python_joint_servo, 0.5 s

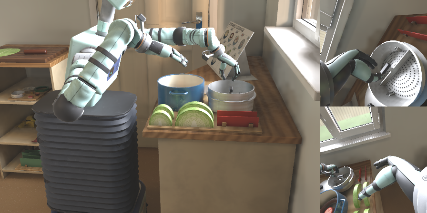R joints 15 78 50 126 -114 97 -123, 442 -330 305, 28 77 -58, 89 -44 -15, 81, tips 13 -10 103, 18 89 104, 3 90 105. L joints 107 24 -65 71 88 -112 95, 646 -25 144, 0 21 -98, -100 6 2, 24, tips 13 -21 104, 18 -58 106, 4 -58 105. Torso joints 131. Base. Camera 578 -1464 589, -15 92 -37, 99 15 -3
right.servo_j([0.265, 1.358, 0.865, 2.196, -1.997, 1.696, -2.145])
right.gripper.move(0.081)
right.move_thumb(0.013, -0.010, 0.103)
right.move_index(0.018, 0.089, 0.104)
right.move_middle(0.003, 0.090, 0.105)
left.servo_j([1.860, 0.420, -1.132, 1.243, 1.533, -1.956, 1.660])
left.gripper.move(0.024)
left.move_thumb(0.013, -0.021, 0.104)
left.move_index(0.018, -0.058, 0.106)
left.move_middle(0.004, -0.058, 0.105)
torso.move(0.131)
base.move(0.000, 0.000, 0.000)

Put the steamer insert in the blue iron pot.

left.servo_j([1.874, 0.381, -1.144, 1.161, 1.503, -1.950, 1.667])
